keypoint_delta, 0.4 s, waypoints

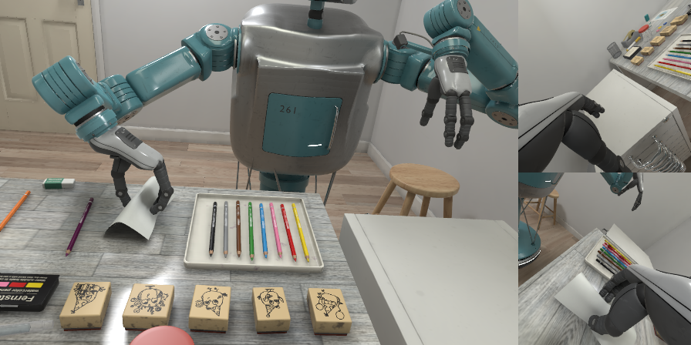R -175 351 594, 0 100 -1, 100 0 -9, 36, tips 15 21 124, 21 72 125, 4 72 125. L 362 214 714, 0 100 0, -5 0 100, 96, tips 15 12 123, 21 -106 124, 4 -106 125. Camera 380, 4 42 91, 100 -9 0

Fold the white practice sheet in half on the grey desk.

R499487501t500500500i500500500m500500500 L500500500
